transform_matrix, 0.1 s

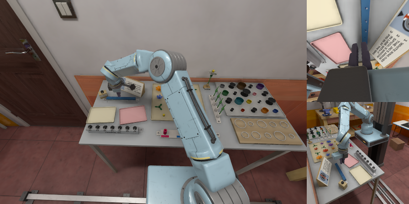R 565 404 94, 13 4 -99, 98 13 14, 8. Base. Camera 16 186 697, 63 1 -77, 2 -100 0
matrix: -0.137 0.981 0.134 0.565 0.990 0.133 0.037 0.404 0.018 0.138 -0.990 0.094; gripper: 0.008
base: 0.000 0.000 0.000

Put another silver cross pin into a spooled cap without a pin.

matrix: -0.004 1.000 0.013 0.590 0.988 0.002 0.155 0.406 0.155 0.013 -0.988 0.068; gripper: 0.009
